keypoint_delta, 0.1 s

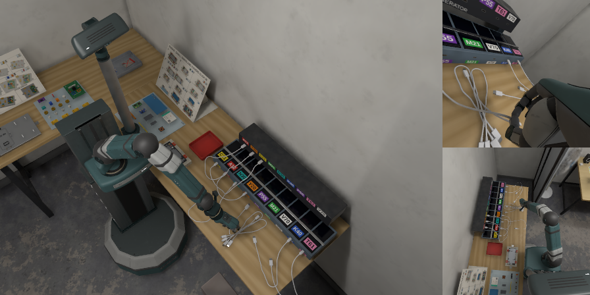R -5 1591 647, -1 100 -3, 91 0 -42, 0, tips 18 37 107, 20 50 108, 7 45 65. Base. Camera 1703, -2 82 57, 100 3 0

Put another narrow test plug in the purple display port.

R532469494512500521510500518t500505497i500496497m500500500
